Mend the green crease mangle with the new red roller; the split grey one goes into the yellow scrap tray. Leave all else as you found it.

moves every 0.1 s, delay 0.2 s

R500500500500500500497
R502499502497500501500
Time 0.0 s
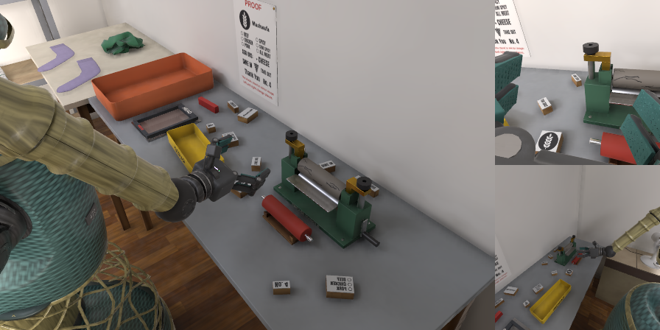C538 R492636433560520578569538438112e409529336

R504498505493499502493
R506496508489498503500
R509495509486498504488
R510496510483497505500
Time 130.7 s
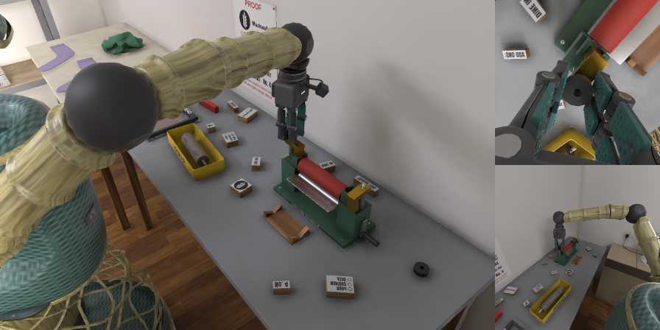C538 R523635459500600500436500423029e454557363

R502502503499554501500
R502502503499553501500
R502502503500546501500
R501502503500535500512
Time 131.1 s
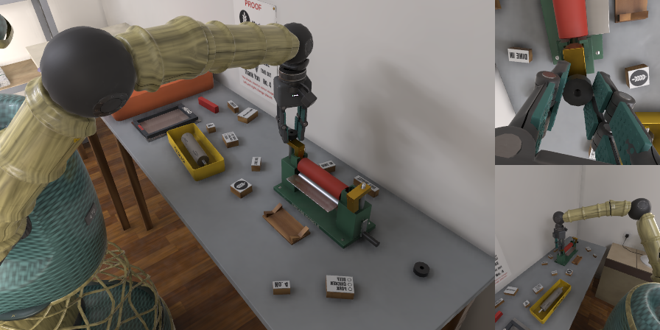C538 R523635459500600500400500503028e444546374

R501502503500521500500
R501501503
hold
hold
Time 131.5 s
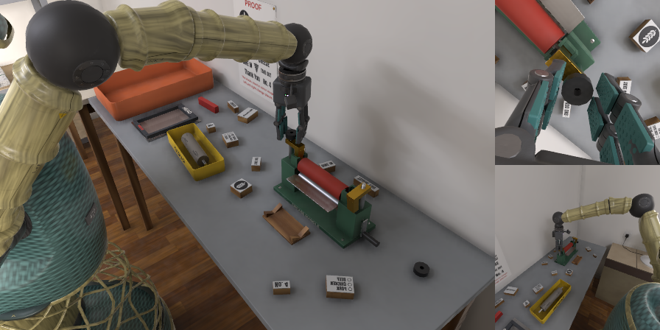C538 R523636460500600500411500545041e441543379

R500500500500493500500
R500500500500482500500
R500500499500468500500
R499500500500456500500
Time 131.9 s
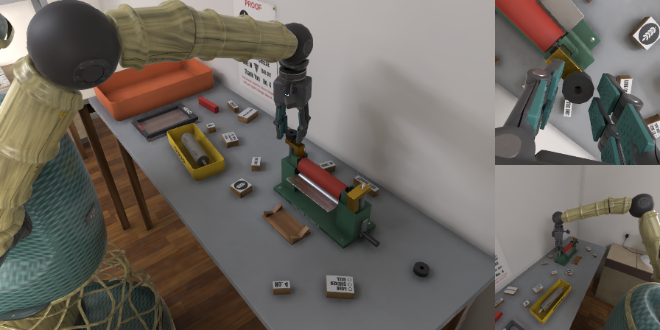C538 R523636460500600500409500541041e442544379

R500500501501450500500
R500500500501449500500
R500500499501449499500
R499500500500448499500
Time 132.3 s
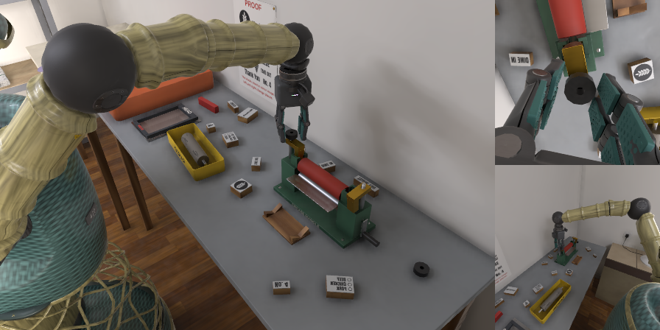C538 R523636460500600500404500472041e450552368

R499500500500448499500
R500500500501449500500
R500500499501449500500
R500500500500449499500
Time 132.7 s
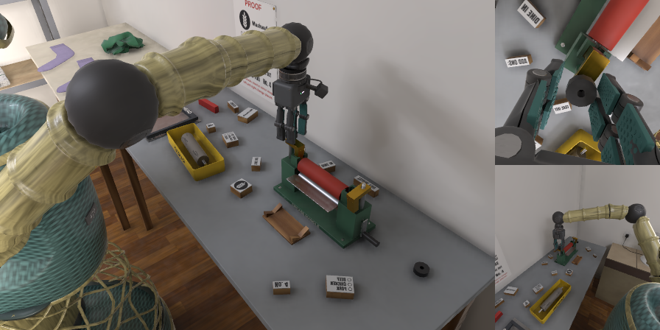C538 R523636460500600500444500417041e455559362

R500500501500449499500
R500500500500448500500
R500500499500449500500
R500500500501448500500
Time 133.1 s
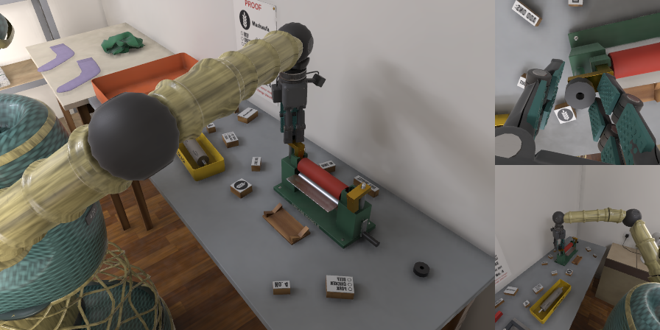C538 R523635460500600500518500402041e461568357

R499500501501448500500
R500501500500449499500
R500501500500449499500
R499500500501449500500
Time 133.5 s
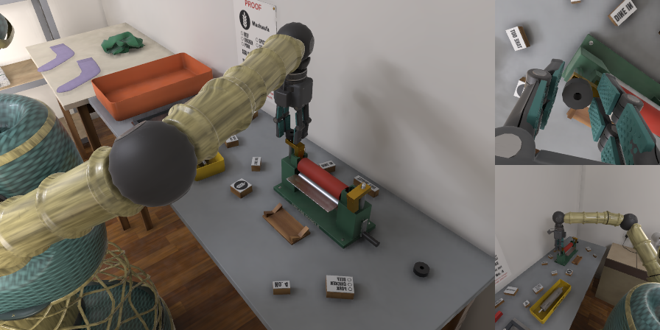C538 R523635459500600500588500452041e467579353

R500500500501448500500
R500500500500448500500
R500499501500448499500
R500500501501449499500
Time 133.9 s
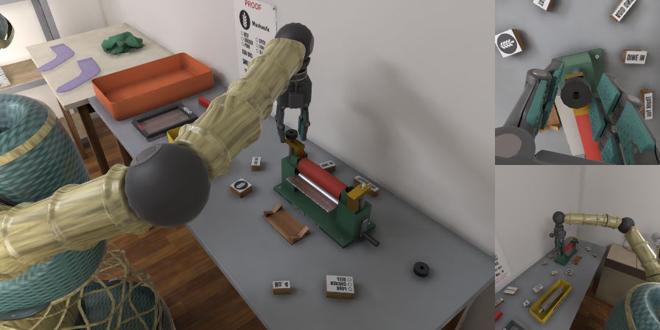C538 R523635459500600500598500518041e470585352

R500500499500449500500
R500500500500449500500
R500500501501449499500
R499500500501449499500
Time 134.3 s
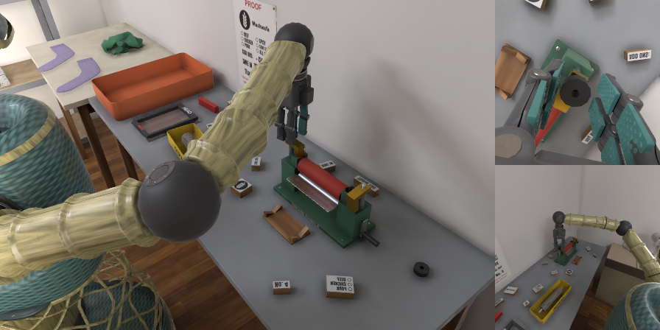C538 R523635459500600500556500583041e473592351

R500500499500456500500
R500500500500466500500
R500500501500480500500
R499500500500493500500
